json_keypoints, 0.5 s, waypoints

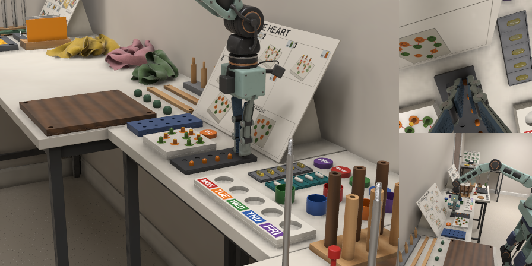R 636 -204 35, 1 -1 -100, -8 -100 0, 9. Base. Camera -197 -1340 535, 51 80 -32, 84 -54 0
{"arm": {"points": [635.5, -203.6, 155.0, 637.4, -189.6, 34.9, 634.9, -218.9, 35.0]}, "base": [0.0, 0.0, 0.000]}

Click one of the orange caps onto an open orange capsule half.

{"arm": {"points": [618.9, -183.7, 185.1, 620.4, -174.4, 65.1, 618.7, -194.3, 65.2]}, "base": [-0.1, 0.0, 0.000]}
